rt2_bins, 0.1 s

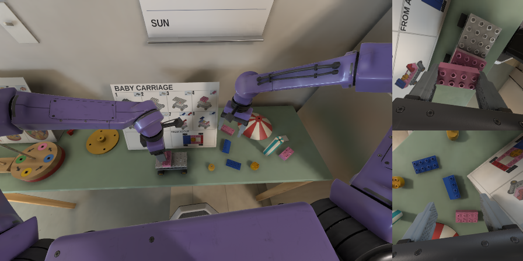R 435 -193 120, -13 12 -99, 54 84 3, 75. L 376 97 114, 0 1 -100, -99 -14 0, 63. Base. Camera 120 -9 619, 55 -7 -83, -12 -99 0

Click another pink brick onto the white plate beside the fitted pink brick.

0 139 123 125 129 131 122 53 125 121 126 128 128 120 114 128 128 128
